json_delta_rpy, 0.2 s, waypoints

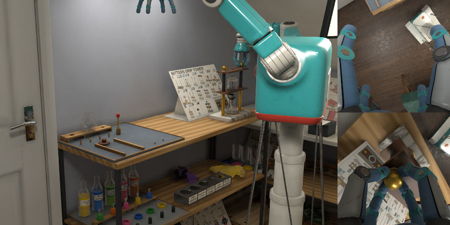R 375 -689 1151, 0 -1 -100, 21 98 -1, 19, tips 0 -17 123, 16 0 123, 0 16 123, -16 0 123. L 504 240 1467, 0 0 -100, 1 -100 0, 126, tips 0 73 123, 73 0 123, 0 -73 123, -73 0 123. Base. Camera -186 1833 1493, 36 -90 -24, -93 -37 0

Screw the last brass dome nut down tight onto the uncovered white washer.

{"right": {"position": {"x": -0.4, "y": 0.5, "z": -0.3}, "rotation": {"roll": 0.0, "pitch": 0.0, "yaw": -10.0}, "grip": 0.04, "thumb": {"thumb_x": 0.0, "thumb_y": 16.0, "thumb_z": -9.0}, "index": {"index_x": -23.0, "index_y": -2.0, "index_z": -14.0}, "middle": {"middle_x": -1.0, "middle_y": -23.0, "middle_z": -14.0}, "ring": {"ring_x": 24.0, "ring_y": -2.0, "ring_z": -14.0}}, "left": {"position": {"x": -0.5, "y": -0.1, "z": 0.2}, "middle": {"middle_x": 0.0, "middle_y": -0.1, "middle_z": 0.0}}}
